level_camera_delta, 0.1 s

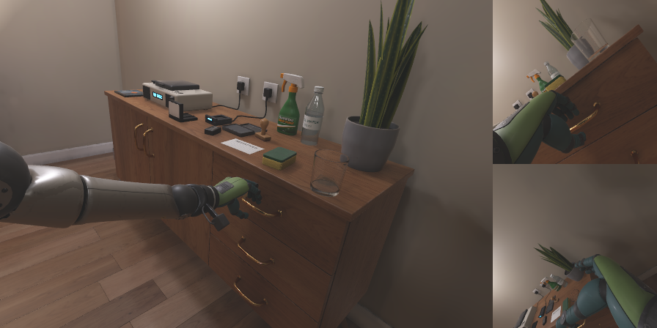R 242 -42 221, -39 11 91, 92 7 39, 96, tips 15 -12 123, 21 106 124, 4 106 125, -13 107 122, -28 104 102. L 46 401 630, 47 77 44, -55 64 -53, 34, tips 15 -22 125, 21 -71 126, 4 -72 125, -12 -73 122, -28 -74 109. Camera 475, 4 40 92, 100 -9 0

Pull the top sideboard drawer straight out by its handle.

L515513514500500500501t500500500i500500500m500501500r500500500l500500500
